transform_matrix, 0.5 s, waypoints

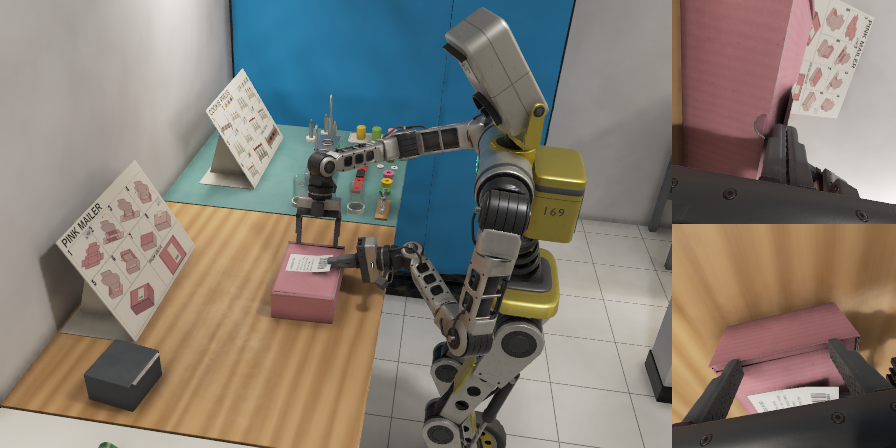R 499 -47 90, -2 28 -96, -100 -8 0, 90. L 437 44 90, 98 8 -20, 20 1 98, 0. Base. Camera 154 1467 1099, 16 -84 -52, -98 -21 3
right matrix: 0.076 -0.997 -0.021 0.499 -0.955 -0.079 0.284 -0.047 -0.285 -0.002 -0.958 0.090; gripper: 0.090
left matrix: -0.082 0.204 0.976 0.437 0.997 0.011 0.081 0.044 0.006 0.979 -0.204 0.090; gripper: 0.000
base: 0.000 0.000 0.000

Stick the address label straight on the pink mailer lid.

right matrix: 0.076 -0.997 -0.004 0.500 -0.958 -0.074 0.277 -0.048 -0.277 -0.018 -0.961 0.077
left matrix: -0.082 0.207 0.975 0.437 0.997 0.011 0.082 0.044 0.006 0.978 -0.207 0.092; gripper: 0.015
